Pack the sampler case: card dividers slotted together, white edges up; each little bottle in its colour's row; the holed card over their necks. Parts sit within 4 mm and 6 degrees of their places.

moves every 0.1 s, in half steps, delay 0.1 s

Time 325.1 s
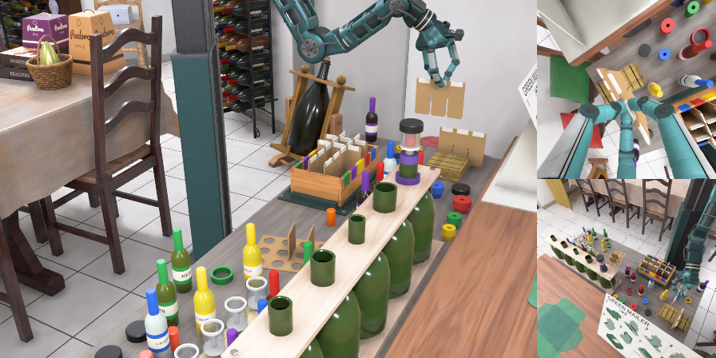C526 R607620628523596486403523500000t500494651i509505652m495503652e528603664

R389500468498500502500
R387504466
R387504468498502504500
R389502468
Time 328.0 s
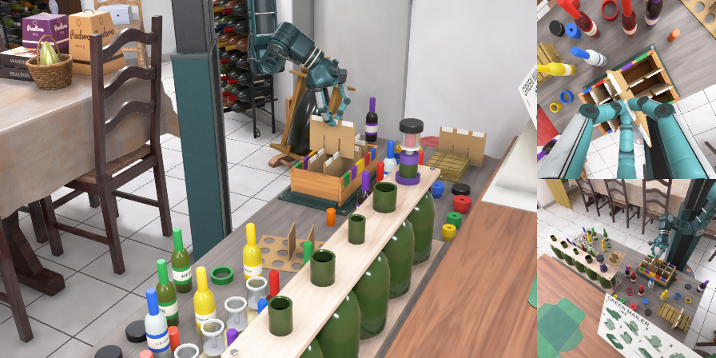C526 R538639608522596485403522502000t500494651i509505652m495503652e495613676

R500552502
R500552500
R500554500
R500552500
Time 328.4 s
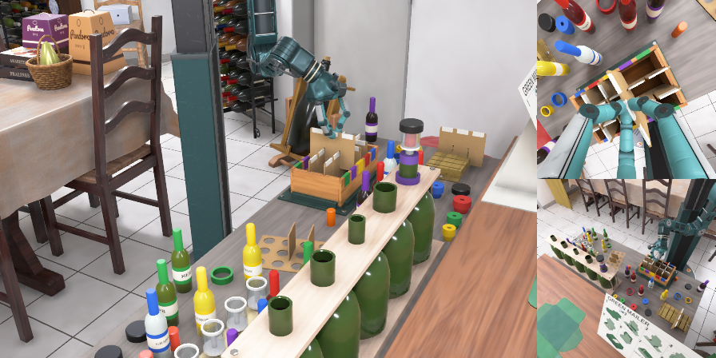C526 R538647608522596485403522502000t500494651i509505652m495503651e494613679

R500544502
R498534502
hold
R500510500
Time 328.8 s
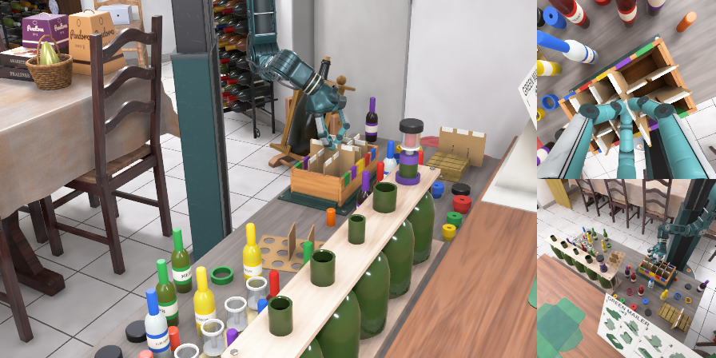C526 R538655608522596485403522502000t500494651i509505652m495503651e493614681

hold
hold
R500500500
hold
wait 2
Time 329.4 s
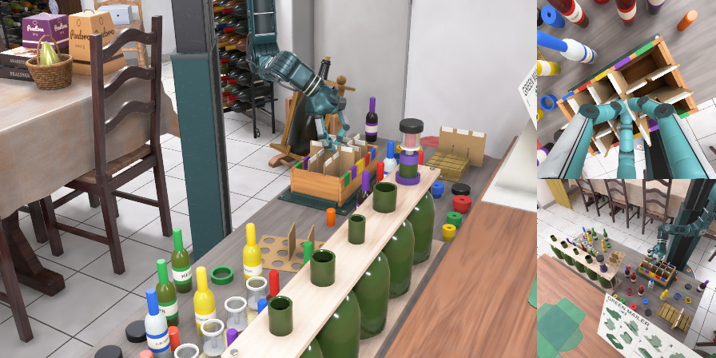C526 R538655608522596485402522502000t500494651i509505652m495503651e493614681

hold
Rt500518488i474485480m523486480
Rt500507496i487492492m510494492
Rt500495501i499499500m497502500
Rt500493501i502501500m494504501
Rt500493501i501501500m494504501
R500500500t500494502i501501500m494504501
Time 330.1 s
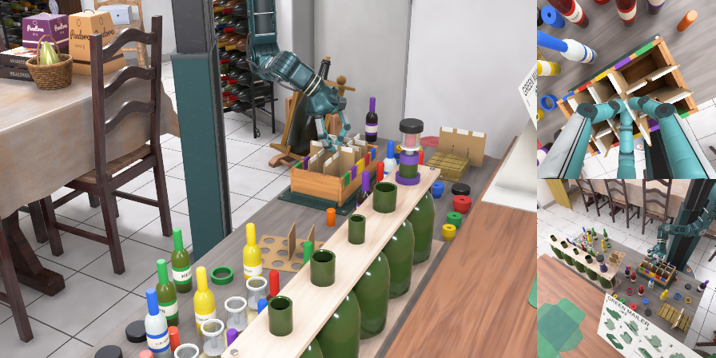C526 R538655608522596485402522502004t500490651i510506653m492505652e493614681

R500490500t500496501i503502500m495503501
R500480500i502501500m498501500
R500472500t500499500
R500474500t500502500i499499500m502499500
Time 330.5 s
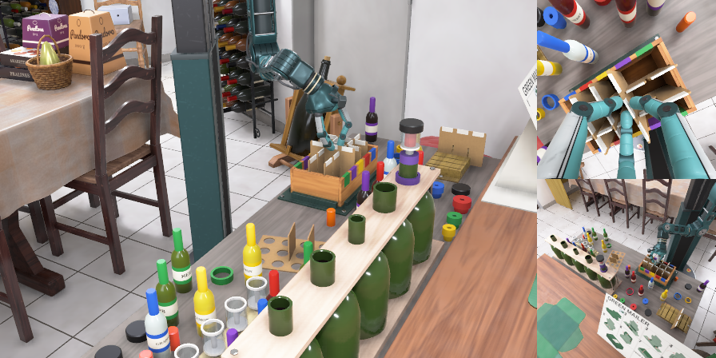C526 R538653608522596485402522502015t500484653i513507652m486508653e494614681

R500482498504500506500t500506500i496498500m504497500
R500494498511500516500
R502500498515500520500t500506500i496498500m505497500
R500502496515500522500t500506500i496497500m505497500
